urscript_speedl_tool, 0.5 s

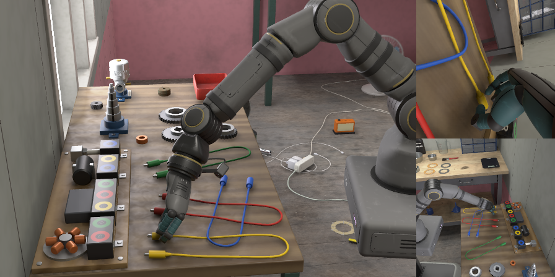R -88 636 932, -46 89 0, 1 0 -100, 12, tips 14 22 90, 14 57 91, 5 37 62. Camera 645, 0 43 90, 100 0 0

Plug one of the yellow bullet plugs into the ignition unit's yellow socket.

speedl(in_tool([0.003, 0.001, 0.005, 0.00, 0.00, 0.00]), a=5)
rq_move(243)
set_thumb([0.002, 0.004, 0.000])
set_index([0.003, -0.013, 0.000])
set_middle([0.000, 0.000, 0.000])
